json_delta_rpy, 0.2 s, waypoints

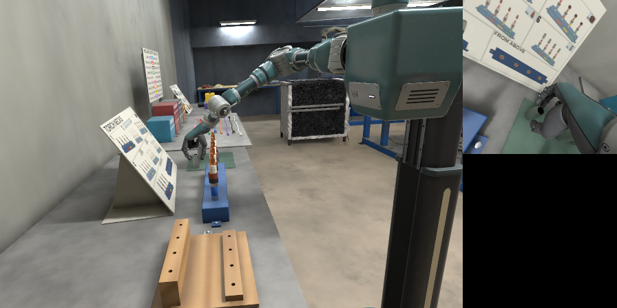R 544 -432 852, 1 0 -100, 99 -11 1, 34, tips 15 22 124, 23 71 125, 6 71 126, -10 40 67, -21 39 60. Base. Camera 471 667 1180, -6 -96 -29, -100 8 -5

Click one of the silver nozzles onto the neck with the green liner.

{"arm": {"position": {"x": 0.0, "y": -0.2, "z": -0.1}, "grip": 0.27, "thumb": {"thumb_x": 0.0, "thumb_y": 5.0, "thumb_z": 0.0}, "index": {"index_x": 0.0, "index_y": -4.0, "index_z": 0.0}, "middle": {"middle_x": 0.0, "middle_y": -6.0, "middle_z": -1.0}, "ring": {"ring_x": -0.1, "ring_y": 0.1, "ring_z": 0.2}, "little": {"little_x": 0.3, "little_y": 0.0, "little_z": 0.0}}, "base": {"forward": 0.1, "left": 0.0, "turn_left": 0.0}}
